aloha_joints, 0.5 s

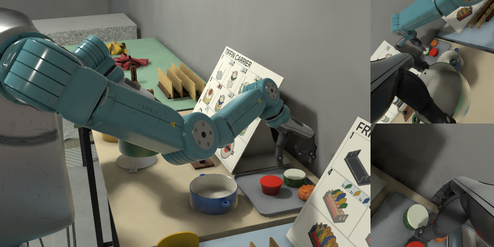R joints 59 11 -26 53 -1 -73 50, 688 -277 71, 0 0 -100, 83 -56 0, 46, tips 15 5 124, 15 88 125, 6 44 74. L joints 64 13 -71 127 32 -98 55, 367 -50 183, 0 0 -100, -79 61 -1, 96, tips 16 18 119, 22 -112 121, 4 -110 122. Torso joints 279. Base. Camera -181 -893 614, 58 72 -38, 77 -64 -4
[1.109, 0.220, -1.246, 2.219, 0.564, -1.704, 0.959, 1.00, 0.016, 0.018, 0.119, 0.022, -0.112, 0.121, 0.004, -0.110, 0.122, 1.024, 0.190, -0.462, 0.931, -0.015, -1.272, 0.880, 0.48, 0.015, 0.005, 0.124, 0.015, 0.088, 0.125, 0.006, 0.044, 0.074, 0.279, 0.000, 0.000, 0.000]

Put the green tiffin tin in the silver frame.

[1.169, 0.556, -0.967, 2.238, 1.000, -1.517, 0.522, 1.00, 0.014, 0.011, 0.120, 0.021, -0.098, 0.125, 0.005, -0.106, 0.123, 1.024, 0.190, -0.462, 0.929, -0.015, -1.270, 0.880, 0.48, 0.015, 0.006, 0.124, 0.015, 0.089, 0.125, 0.006, 0.043, 0.074, 0.279, 0.000, 0.000, 0.000]
